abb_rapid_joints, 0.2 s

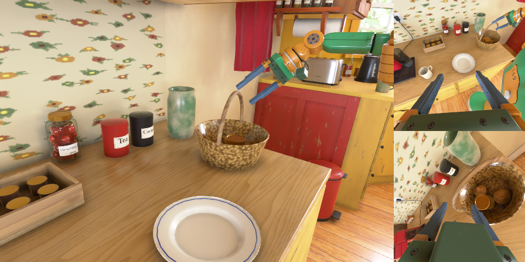R joints 82 140 -85 101 118 -45 40, 222 -535 1038, 70 -22 -68, -71 -13 -69, 60. L joints 97 57 -34 120 -59 91 17, 292 78 1213, 31 -67 -67, -89 -45 3, 80. Torso joints 816. Camera 481 205 1203, -13 -92 -36, -99 13 4
T_ROB_R: MoveAbsJ [81.7,139.9,-85.3,101.0,118.0,-45.2,39.6], vmax, fine, tool0;
T_ROB_R: g_MoveTo 59.7;
T_ROB_L: MoveAbsJ [97.3,56.7,-34.4,120.2,-59.1,90.7,17.4], vmax, fine, tool0;
T_ROB_L: g_MoveTo 80.0;
Set_torso [816.4];

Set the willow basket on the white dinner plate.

T_ROB_R: MoveAbsJ [84.9,137.0,-84.4,89.4,125.2,-52.9,37.3], vmax, fine, tool0;
T_ROB_L: MoveAbsJ [97.3,56.7,-34.4,120.2,-59.2,90.7,17.5], vmax, fine, tool0;
